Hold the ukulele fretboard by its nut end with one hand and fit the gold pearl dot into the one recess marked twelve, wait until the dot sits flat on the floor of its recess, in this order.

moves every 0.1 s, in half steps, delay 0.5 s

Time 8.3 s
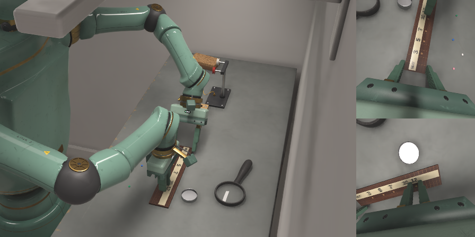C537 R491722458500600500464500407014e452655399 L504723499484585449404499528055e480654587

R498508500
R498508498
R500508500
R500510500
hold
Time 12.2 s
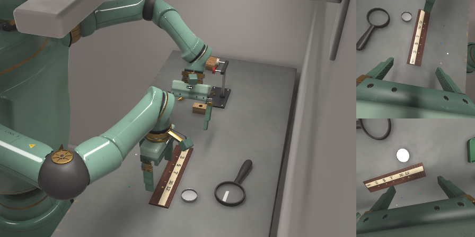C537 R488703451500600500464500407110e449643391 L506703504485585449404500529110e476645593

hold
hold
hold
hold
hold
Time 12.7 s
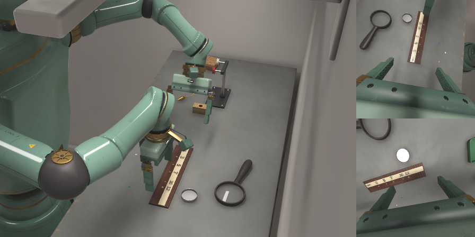C537 R488703451500600500464500407110e449643391 L507700506485585449404500529110e476644594

hold
hold
hold
hold
hold
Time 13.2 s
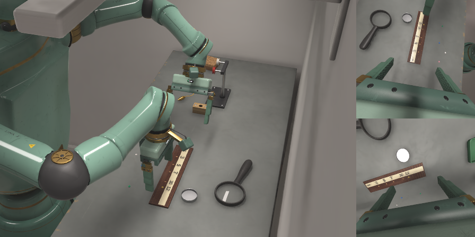C537 R488703451500600500464500407110e449643391 L507700506485585449404500529110e476644594

hold
hold
hold
hold
hold
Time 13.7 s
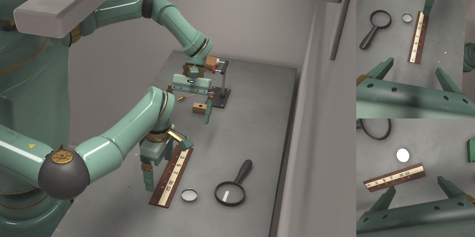C537 R488703451500600500464500407110e449643391 L507700506485585449404500529110e476644594

hold
hold
hold
hold
hold
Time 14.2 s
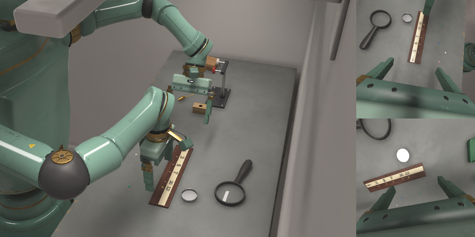C537 R488703451500600500464500407110e449643391 L507700506485585449404500529110e476644594

done
